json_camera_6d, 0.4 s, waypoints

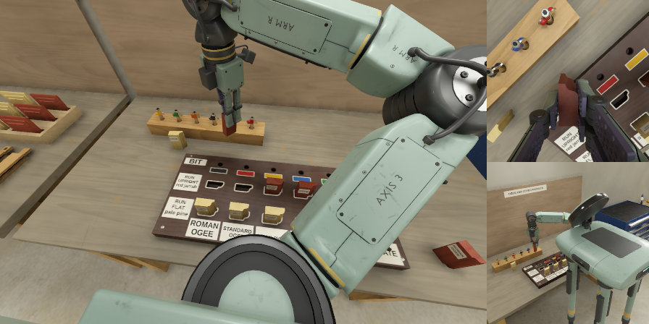R -36 -122 476, 7 59 81, 63 60 -49, 18. Base. Head 9 52. Camera 471, 0 -62 -78
{"arm": {"position": [-0.036, -0.122, 0.476], "rotation": [0.776, -0.538, 0.328, 0.626, 0.603, -0.494], "gripper": 0.018}, "base": [0.000, 0.000, 0.000], "head": [0.150, 0.900]}

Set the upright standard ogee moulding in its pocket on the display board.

{"arm": {"position": [-0.009, -0.023, 0.433], "rotation": [0.994, -0.084, -0.073, 0.018, 0.773, -0.634], "gripper": 0.000}, "base": [0.000, 0.000, 0.000], "head": [0.150, 0.899]}
